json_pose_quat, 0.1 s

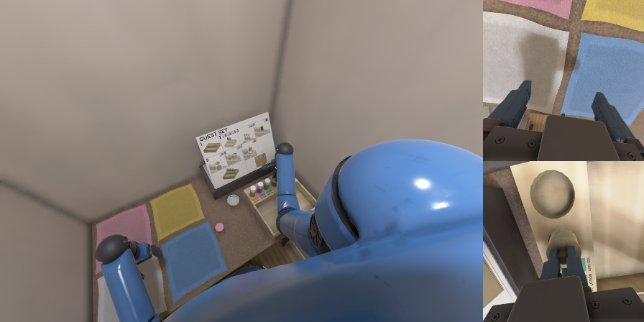R 454 -462 127, 0 0 -100, -100 0 0, 14. L 377 237 147, 0 0 -100, 1 -100 0, 94. Base. Camera 97 -37 911, 55 -31 -78, -49 -87 0
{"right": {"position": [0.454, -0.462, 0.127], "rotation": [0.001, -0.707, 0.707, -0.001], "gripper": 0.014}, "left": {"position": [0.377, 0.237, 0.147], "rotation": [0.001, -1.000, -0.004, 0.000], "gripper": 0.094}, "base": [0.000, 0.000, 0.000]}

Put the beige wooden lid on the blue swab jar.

{"right": {"position": [0.453, -0.463, 0.124], "gripper": 0.009}}
